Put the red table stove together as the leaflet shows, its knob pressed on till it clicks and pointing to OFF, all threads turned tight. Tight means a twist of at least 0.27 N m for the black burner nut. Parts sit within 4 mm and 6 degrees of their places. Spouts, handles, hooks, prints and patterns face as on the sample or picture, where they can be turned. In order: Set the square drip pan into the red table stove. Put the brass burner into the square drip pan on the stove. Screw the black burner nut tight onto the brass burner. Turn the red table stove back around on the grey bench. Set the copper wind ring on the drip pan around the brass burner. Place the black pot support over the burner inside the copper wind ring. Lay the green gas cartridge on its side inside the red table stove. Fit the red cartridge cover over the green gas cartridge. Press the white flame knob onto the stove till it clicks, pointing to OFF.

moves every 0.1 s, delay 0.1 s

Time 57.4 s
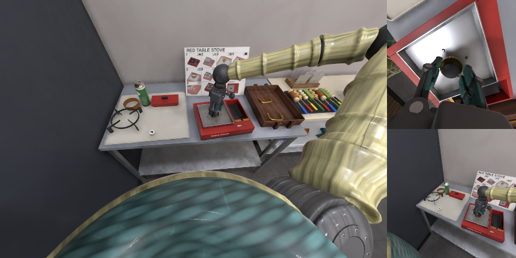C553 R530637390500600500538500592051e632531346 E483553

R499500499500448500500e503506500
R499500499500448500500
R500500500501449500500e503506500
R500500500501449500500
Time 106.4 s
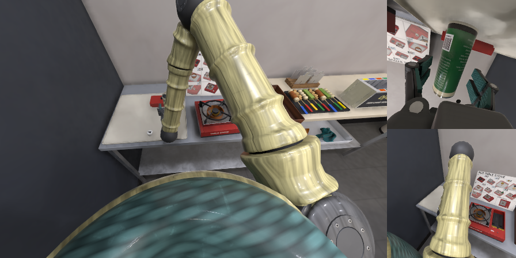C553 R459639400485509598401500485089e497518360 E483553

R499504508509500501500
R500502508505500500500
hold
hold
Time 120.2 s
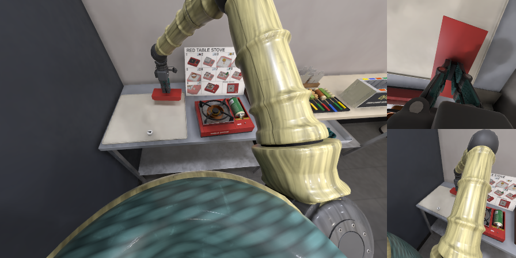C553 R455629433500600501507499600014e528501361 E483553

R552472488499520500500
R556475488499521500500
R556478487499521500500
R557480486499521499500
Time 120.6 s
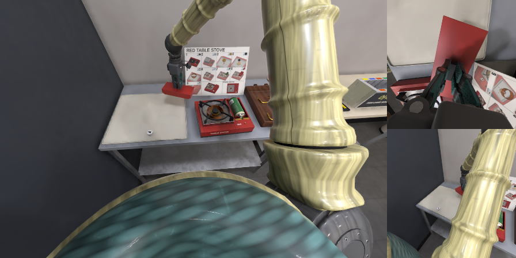C553 R479618428499600500537500593014e543487352 E483553

R558482486500521499500
R559484487500521500500
R560487487499521500500
R560490487499521499500
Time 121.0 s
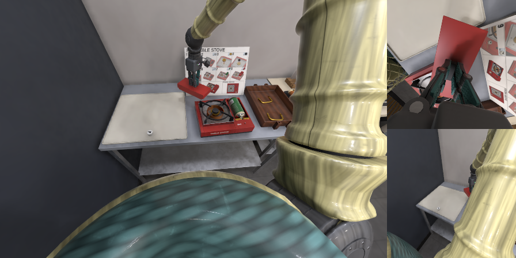C553 R504610422499600501564500576014e557476341 E483553

R560492487499521499500e526484478
R560493486499521499500e527487479
R561497486500521499500
R560501487500521499500
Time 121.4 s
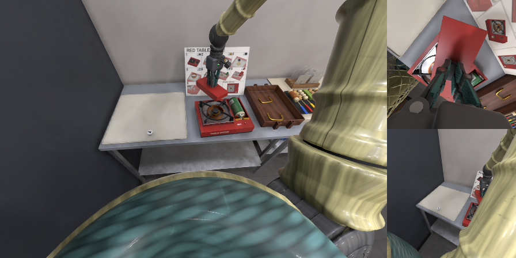C553 R531607416499600500585501552014e568470332 E483553

R558504487499520499500
R555508488499519500500
R548513489500516500500
R541518491500512499500
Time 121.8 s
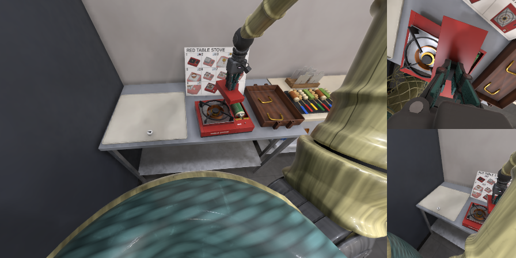C553 R556610411499600500597501525014e577468327 E483553

R531524493500508499500
R522526495500505499500
R513523497
R505517498
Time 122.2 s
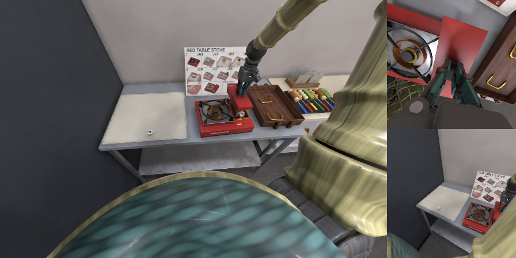C553 R569621408500600500599500514014e580472331 E483553

R501508499
hold
hold
R499499499500501500500
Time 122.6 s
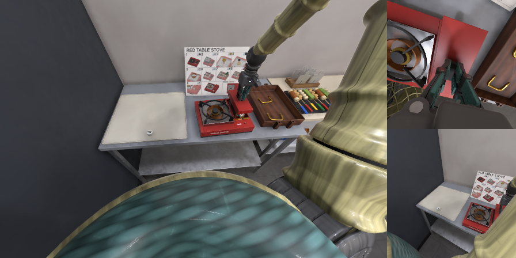C553 R569624408500600500599500514014e580473332 E483553

hold
R499499500500500500500
hold
hold
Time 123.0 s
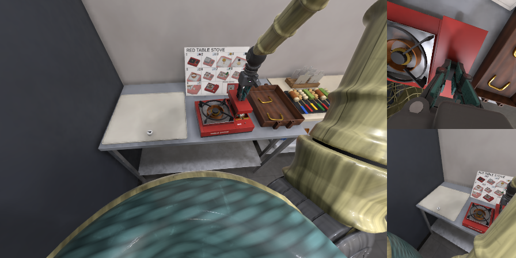C553 R569624408500600500599500513014e579473332 E483553

R500505499501500497500
R499511498501499494500
R497514498501499493500
R497514499501500494500
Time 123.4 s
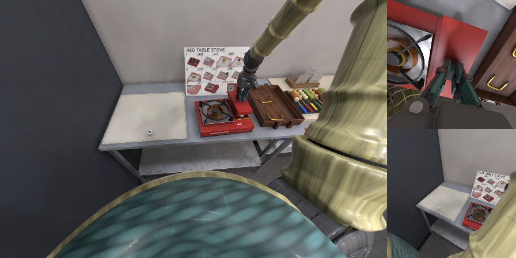C553 R569629408508600502599492514014e571473336 E483553

R498511499
R499509500500500499500
R498505500
R497503499
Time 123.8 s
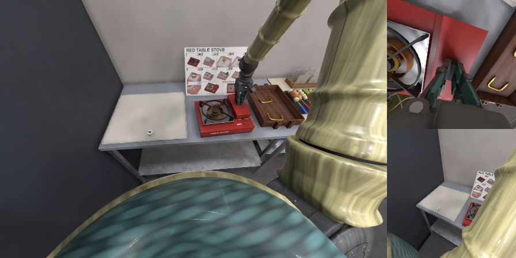C553 R568633408510600502599490514014e565475339 E483553

R500502499500500504500
R503503500499500508500
R505504500499500507500
R504505500500500504516e523506500
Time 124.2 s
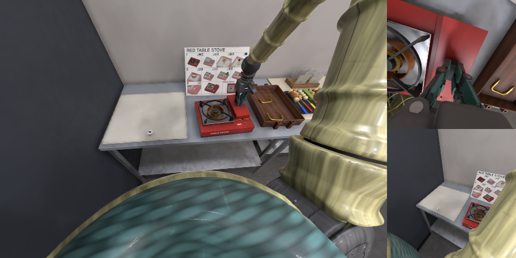C553 R569635408501600501599498514014e575478339 E483553

hold
hold
R499500499500500500500
R500500500
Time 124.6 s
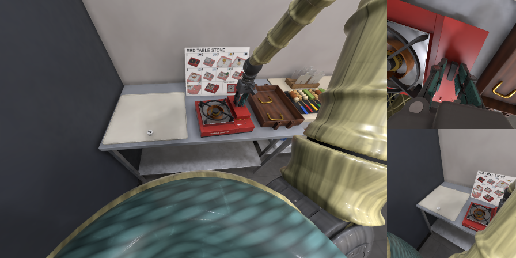C553 R569635408500600501599500514030e579479339 E483553

hold
hold
hold
hold
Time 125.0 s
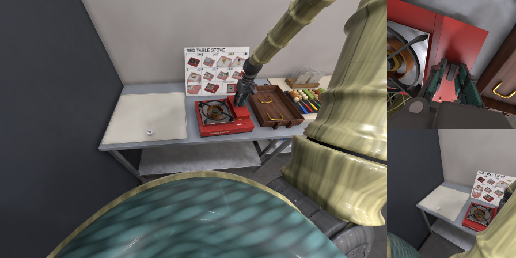C553 R569635408500600500599500514030e579479339 E483553

R500492500
R498485499
R488480495
R480480493500501500500
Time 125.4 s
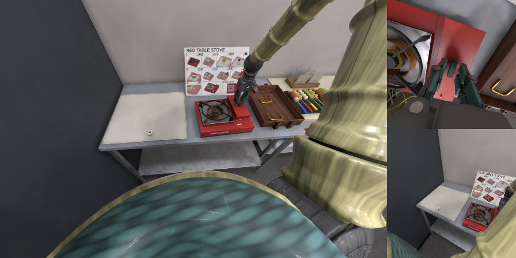C553 R567630407500600501599500514030e578475336 E483553

R484487496e502493491
Re519502495
Re526507498
Re526507498
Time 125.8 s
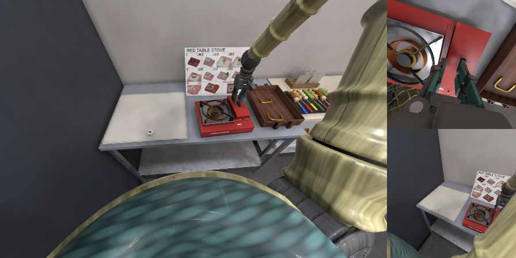C553 R563627406500600500599500513030e583475333 E483553

R499499499e526508497
Re527509497
Re527510497
Re527511498
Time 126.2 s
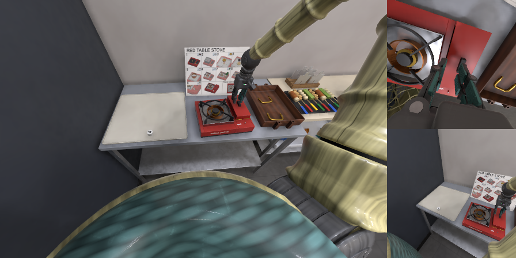C553 R564627406500600500599500513030e594479332 E483553

Re528513498
Re528514498
Re528515497
Re528517497
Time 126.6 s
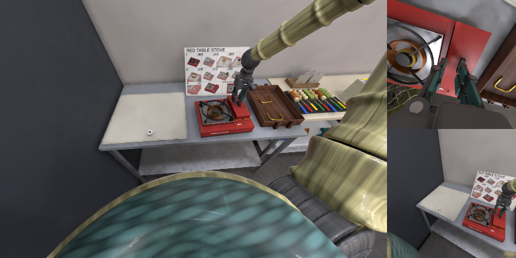C553 R564627406500600500599500513030e607485331 E483553

R499500500500500500523e528518498
R482497495500501500500e508507501
R457494487500503500500e479490506
R440494481500504500500e460482510
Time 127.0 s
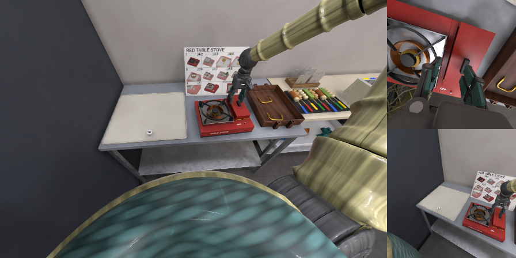C553 R554626403500600500599500511053e607487332 E483553

R435495480500505500500e454482512
R435498479500506500500e453485512
R438501480500506500500e451488512
R441505482500506501500
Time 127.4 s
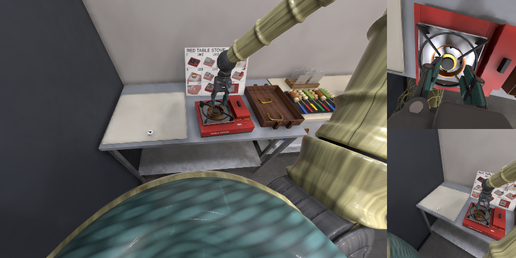C553 R524626394501600501600499502053e586479337 E483553

R440505482500505502500
R437504480499505501500e448494508
R437504480499506501500e447497507
R438507481500506501500e445498506
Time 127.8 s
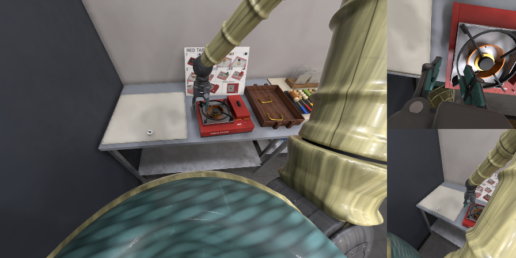C553 R501627386501600500600499494053e562476341 E483553

R439507482500506501500e445500504
R438508481500506501500e445502502
R438509481500506501500e445504500
R439510481500506501500e445507499
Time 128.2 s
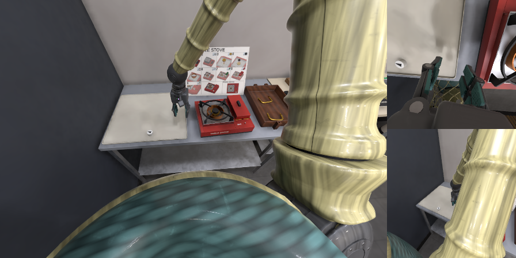C553 R474631377501600500599499485053e536477341 E483553

R439511482500506501500
R439513481500505501500
R440514481500505501500
R444516483500504501500e454517497
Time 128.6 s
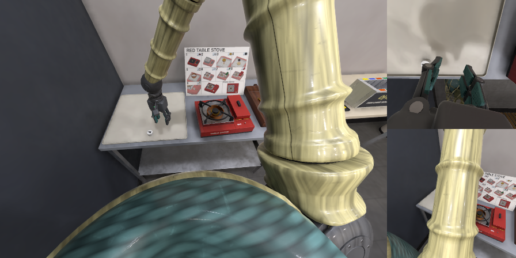C553 R448637369501600501597499477053e511481338 E483553

R450519485500503501500
R465518490
R481514494
R492508498
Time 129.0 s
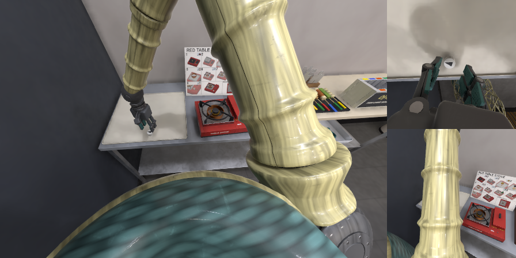C553 R432644364501600501597500474053e497488337 E483553

hold
hold
hold
R501506500
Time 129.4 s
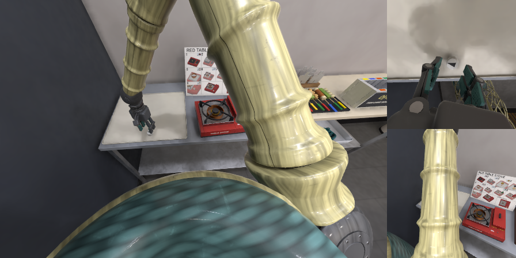C553 R431645364500600501597500474053e496488338 E483553

R502513501499500500500
R502520501
R501522501
R500518500
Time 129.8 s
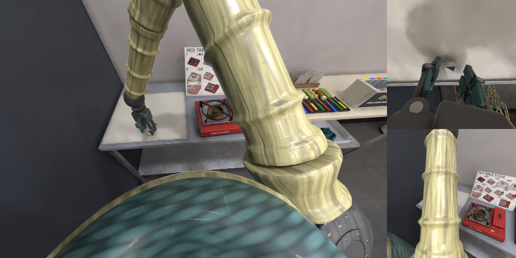C553 R432653364500600499597500474053e492493340 E483553

R500511500
R501506499
hold
hold
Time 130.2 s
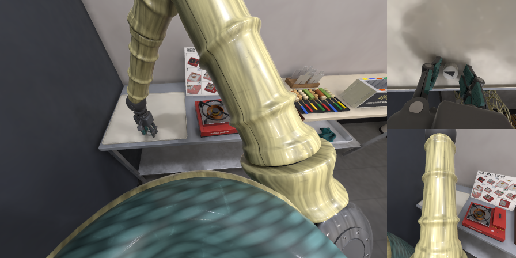C553 R432656364500600500597500474053e490495341 E483553

R499499500500501501460
R499500500500501501460
R500500500500500500460
R500500500500500500469
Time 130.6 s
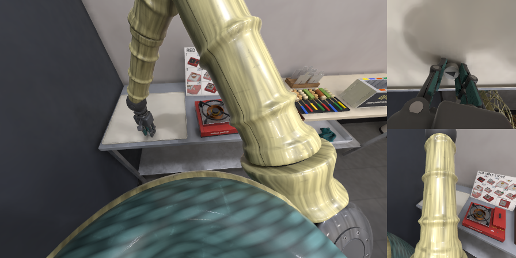C553 R432656364499600500596501474031e491495341 E483553

R500500500500500500500
hold
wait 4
R500493500
R503484500e511490499
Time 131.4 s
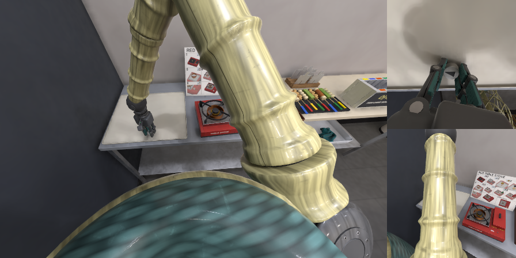C553 R432656364499600500596500474031e491494340 E483553

R514474501500499500500e524481498
R529468502500498500500e535474496
R543468502500497500500e545472496
R552471503499496500500e550473497
